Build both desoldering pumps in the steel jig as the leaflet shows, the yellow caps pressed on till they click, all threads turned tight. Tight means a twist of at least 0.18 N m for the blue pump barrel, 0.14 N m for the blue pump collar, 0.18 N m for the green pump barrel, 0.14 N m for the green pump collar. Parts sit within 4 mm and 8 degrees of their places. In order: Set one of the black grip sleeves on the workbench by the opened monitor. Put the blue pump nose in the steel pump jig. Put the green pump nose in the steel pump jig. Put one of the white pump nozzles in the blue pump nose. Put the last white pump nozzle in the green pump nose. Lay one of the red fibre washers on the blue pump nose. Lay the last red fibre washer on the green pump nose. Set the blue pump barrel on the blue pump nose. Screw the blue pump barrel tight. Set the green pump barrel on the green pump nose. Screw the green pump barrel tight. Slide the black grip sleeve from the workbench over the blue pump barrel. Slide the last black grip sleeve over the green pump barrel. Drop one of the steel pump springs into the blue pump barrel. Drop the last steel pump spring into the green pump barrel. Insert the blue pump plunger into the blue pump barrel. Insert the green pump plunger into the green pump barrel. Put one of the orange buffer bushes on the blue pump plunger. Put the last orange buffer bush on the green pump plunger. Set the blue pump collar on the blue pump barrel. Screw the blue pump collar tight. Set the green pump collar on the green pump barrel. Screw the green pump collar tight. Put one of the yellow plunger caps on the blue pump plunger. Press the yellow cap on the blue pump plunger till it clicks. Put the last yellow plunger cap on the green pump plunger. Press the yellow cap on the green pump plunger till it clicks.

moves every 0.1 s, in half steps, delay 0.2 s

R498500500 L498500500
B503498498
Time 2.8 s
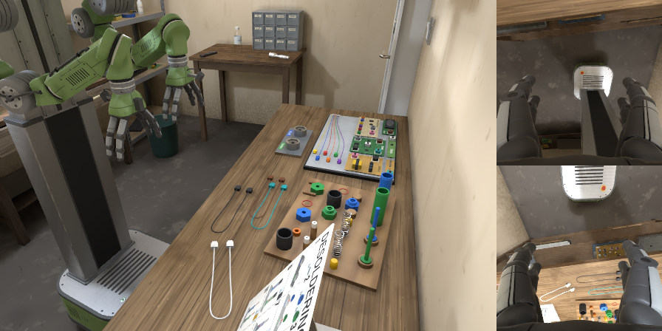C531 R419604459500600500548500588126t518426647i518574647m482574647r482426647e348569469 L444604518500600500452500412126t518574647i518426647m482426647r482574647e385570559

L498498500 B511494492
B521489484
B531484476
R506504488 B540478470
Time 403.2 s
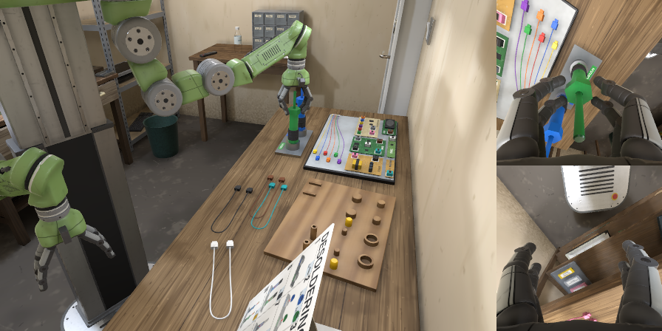C531 R396646388500600500578500562126t518426647i518574647m482574647r482426647e333605427 L539614538500600500405500469041t519529647i518471647m482471647r482528647e473574506

L499498498500454500500
L497498499501484497500
hold
L497498499500500500500
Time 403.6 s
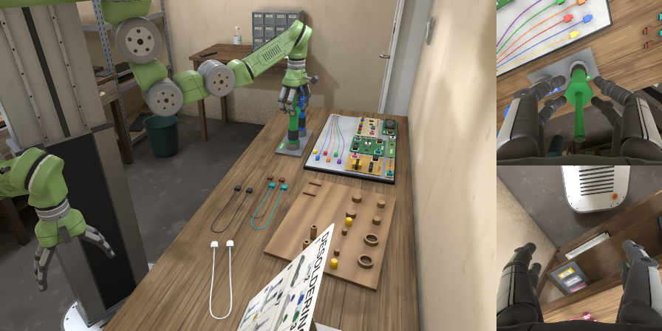C531 R396646388500600500578500562126t518426647i518574647m482574647r482426647e333605427 L539615538500600500431500428041t519529647i518471647m482471647r482528647e473575506

hold
hold
Lt500496500i500503500m500503500r500497500
Lt500491500i500509500m500509500r500491500
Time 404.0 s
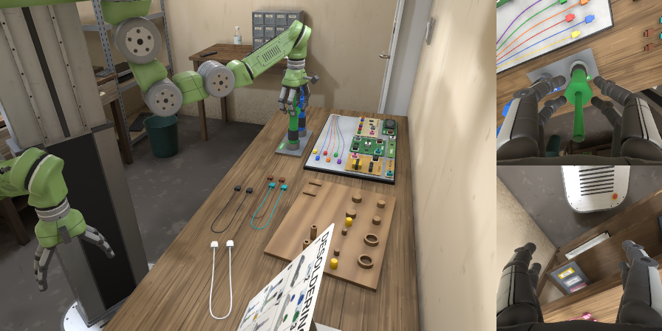C531 R396646388500600500578500562126t518426647i518574647m482574647r482426647e333605427 L539614538500600500431500428041t519529647i518471647m482471647r482528647e473575506

Lt500498499i500503499m500503499r500497499
Lt500493498i500511497m500511497r500489497
Lt500495500i500504500m500504500r500496500
Lt500496501
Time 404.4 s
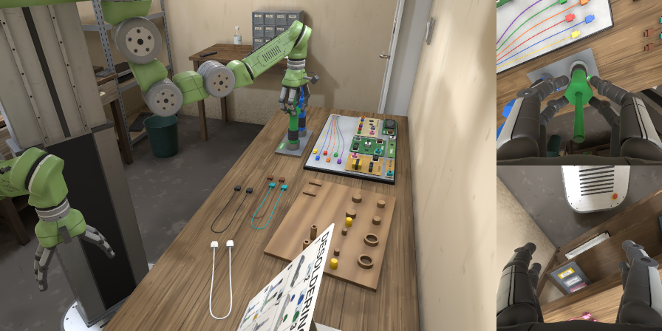C531 R396646388500600500578500562126t518426647i518574647m482574647r482426647e333605427 L539614538500600500431500428029t519523646i518478646m482478646r482522646e473575506

L498498501t500500501i500497501m500497501r500503501
Lt500496498i500508497m500508497r500493497
Lt500490495i500517493m500517493r500484493
Lt500488495i500519493m500519493r500481493
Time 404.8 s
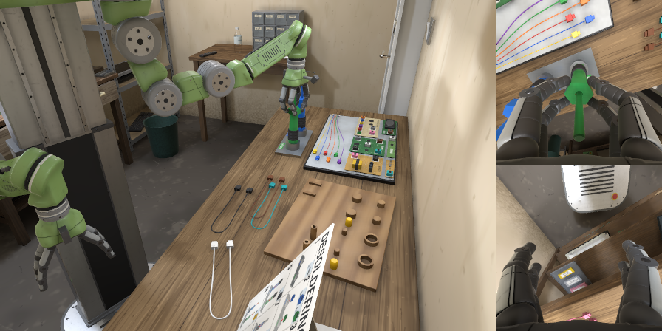C531 R396646388500600500578500562126t518426647i518574647m482574647r482426647e333605427 L539614538500600500431500428025t519520647i518479647m482479647r482521646e473575506

L497498499500506500500
L497498499500532500500t499489496
L497500499500564500500
L497500499500592500500t499488495i500518493r500481493
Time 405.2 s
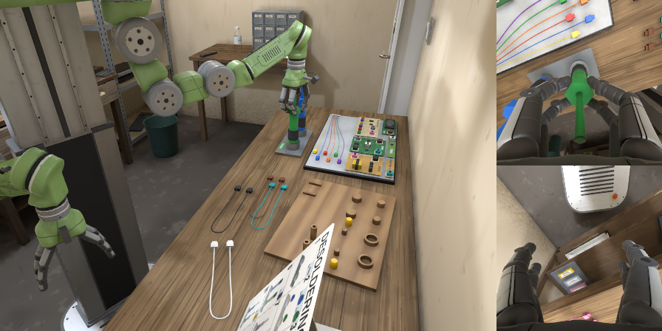C531 R396646388500600500578500562126t518426647i518574647m482574647r482426647e333605427 L539615538500600500428500431020t519518645i518482645m482483645r482518645e473575506

L497500499500608500500t500487495i500519493m500518493r500480492e494476497
L497500499500612500500m500519492
L497500499500614500500
L497500499500614500500i500520492
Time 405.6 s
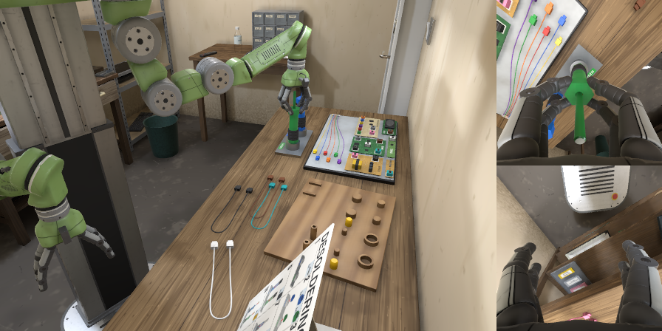C531 R396646389500600500578500562126t518426647i518574647m482574647r482426647e333605427 L539615538500600500400500494020t519518645i518482645m482482645r482518645e472570505

L499500498500614500500e500496500
L497500499500614500500
L497500499500614500500e501500502
L497500499500614500500e501502502
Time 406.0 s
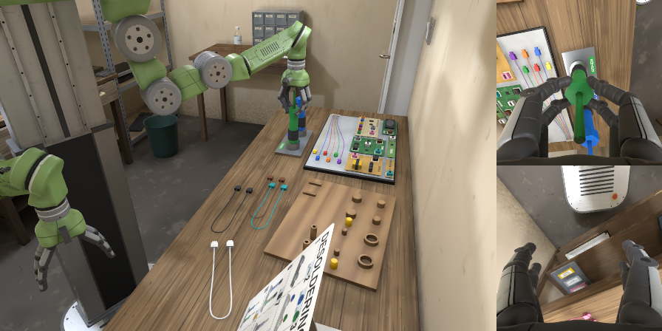C531 R396646388500600500578500562126t518426647i518574647m482574647r482426647e333605427 L539615538500600500429500571019t519517645i518482645m482482645r482518645e471568505

L497500499500614500500e503504501
L497500499500614500500e503500501
L497500499500614500500e503500501
L497500499500614500500e503502501
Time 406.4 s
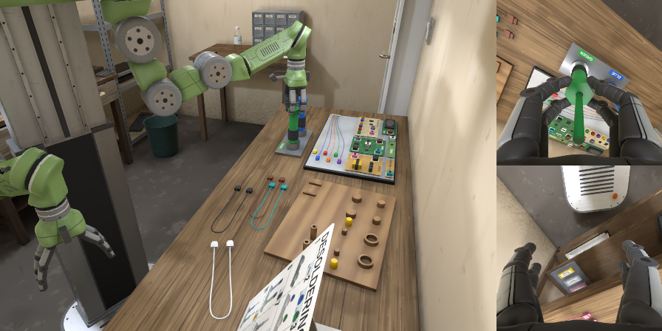C531 R396646388500600500578500562126t518426647i518574647m482574647r482426647e333605427 L539615538500600500507500600019t519517645i518482645m482482645r482518645e471568505

L497500499500614500500
L499500498500614500500e502496499
L498500501500614500500e503504501
L498500501500614500500e502504499
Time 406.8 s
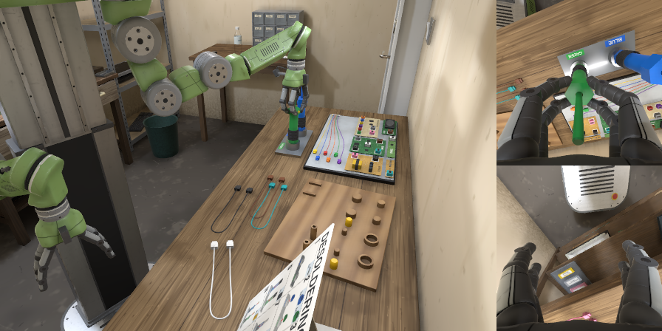C531 R396646388500600500578500562126t518426647i518574647m482574647r482426647e333605427 L539615538500600500579500561019t519517645i518482645m482483645r482518645e471567505

L497500499500614500500e500500500
L497500499500616500500e499500498
L497500499500616500500e500504500
L497500499500614500500e500504500
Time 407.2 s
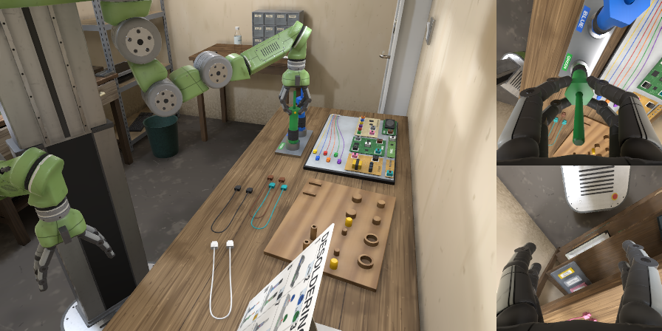C531 R396646388500600500578500562126t518426647i518574647m482574647r482426647e333605427 L539615538500600500598500481019t519517645i518482645m482483645r482518645e471568505

L497500499500612500500e499500498
L497500499500600500500
L497500499500582500500e500500500
L497500499500548500500
